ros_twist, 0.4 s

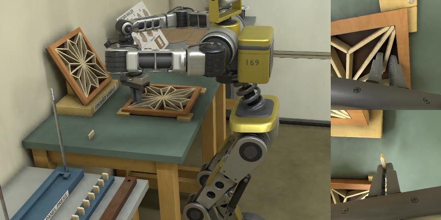R 499 -172 64, 0 0 -100, 26 -96 0, 5. L 396 23 22, 0 0 -100, 92 -38 -1, 13. Base. Camera -248 1648 815, 28 -86 -43, -96 -28 -6

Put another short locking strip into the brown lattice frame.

right_twist: {linear: {x: -0.060, y: 0.099, z: 0.001}, angular: {x: 0.01, y: -0.07, z: -0.64}}
right_gripper: {position: 0.000}
left_twist: {linear: {x: 0.037, y: 0.118, z: 0.108}, angular: {x: 0.00, y: 0.00, z: 0.18}}
left_gripper: {position: 0.022}
cmd_vel: {linear: {x: 0.000, y: 0.000}, angular: {z: 0.000}}
